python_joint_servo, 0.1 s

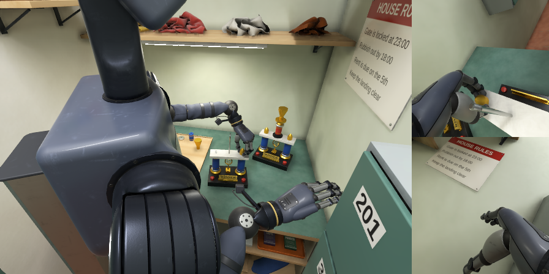R joints -11 13 -38 128 -70 -45 63, 468 -83 1139, 84 -2 -54, 54 -2 84, 96, tips 15 -12 123, 21 106 124, 4 106 125, -13 107 122, -28 104 102. L joints 13 52 -14 84 85 -72 -65, 481 378 968, 0 1 -100, -45 89 1, 17, tips 17 -31 124, 24 -62 125, 6 -63 124, -10 -40 59, -21 -40 54. Torso joints 879. Base. Camera 78 -361 1602, 24 80 -55, 96 -29 -1
right.servo_j([-0.187, 0.222, -0.668, 2.238, -1.227, -0.783, 1.105])
right.gripper.move(0.096)
right.move_thumb(0.015, -0.012, 0.123)
right.move_index(0.021, 0.106, 0.124)
right.move_middle(0.004, 0.106, 0.125)
right.move_ring(-0.013, 0.107, 0.122)
right.move_little(-0.028, 0.104, 0.102)
left.servo_j([0.236, 0.901, -0.239, 1.465, 1.491, -1.248, -1.135])
left.gripper.move(0.017)
left.move_thumb(0.017, -0.031, 0.124)
left.move_index(0.024, -0.062, 0.125)
left.move_middle(0.006, -0.063, 0.124)
left.move_ring(-0.010, -0.040, 0.059)
left.move_little(-0.021, -0.040, 0.054)
torso.move(0.879)
base.move(0.000, 0.000, 0.000)

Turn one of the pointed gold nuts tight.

right.servo_j([-0.186, 0.223, -0.665, 2.237, -1.223, -0.782, 1.105])
left.servo_j([0.438, 0.849, -0.365, 1.271, 1.552, -1.510, -1.534])
left.gripper.move(0.002)
left.move_thumb(0.016, -0.043, 0.120)
left.move_index(0.023, -0.057, 0.123)
left.move_middle(0.006, -0.058, 0.122)
left.move_ring(-0.010, -0.041, 0.058)
left.move_little(-0.021, -0.040, 0.052)
